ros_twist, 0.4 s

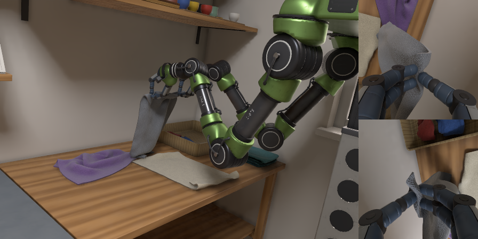R 678 -32 307, 63 0 -78, -77 11 -62, 2, tips 0 -10 144, 12 10 145, -12 8 144. L 677 144 307, 63 0 -78, 76 24 61, 0, tips 0 8 143, 12 -9 145, -12 -9 145. Base. Camera -284 1087 533, 63 -74 -23, -73 -67 13

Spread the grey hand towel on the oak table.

right_twist: {linear: {x: -0.063, y: 0.000, z: -0.059}, angular: {x: 0.00, y: 0.09, z: 0.00}}
right_gripper: {position: 0.000}
right_thumb: {thumb_x: 0.000, thumb_y: 0.000, thumb_z: 0.000}
right_index: {index_x: 0.000, index_y: 0.000, index_z: 0.000}
right_middle: {middle_x: 0.000, middle_y: 0.000, middle_z: 0.000}
left_twist: {linear: {x: -0.064, y: -0.002, z: -0.058}, angular: {x: 0.00, y: 0.10, z: -0.02}}
left_gripper: {position: 0.000}
left_thumb: {thumb_x: 0.000, thumb_y: 0.000, thumb_z: 0.000}
left_index: {index_x: 0.000, index_y: 0.000, index_z: 0.000}
left_middle: {middle_x: 0.000, middle_y: 0.000, middle_z: 0.000}
cmd_vel: {linear: {x: 0.000, y: 0.000}, angular: {z: 0.000}}
